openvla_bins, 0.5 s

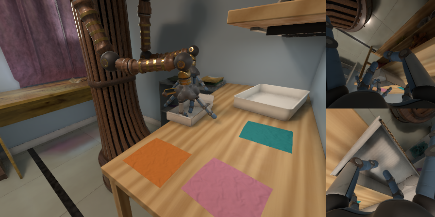R 137 24 824, 16 83 53, 57 -52 64, 26, tips 0 -23 178, 146 0 157, 0 24 179, -145 0 159. L 185 -131 1096, -11 99 9, 71 2 71, 30, tips 0 25 179, 146 0 157, 0 -24 179, -145 0 158. Base. Camera 1178, -4 -92 -40

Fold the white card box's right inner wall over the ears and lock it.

128 128 128 128 128 128 53 128 128 128 128 128 128 128 128 128 128 128 128 170 137 95 121 101 141 39 128 128 128 128 128 128 128 128 128 128 128 128 128 128 128
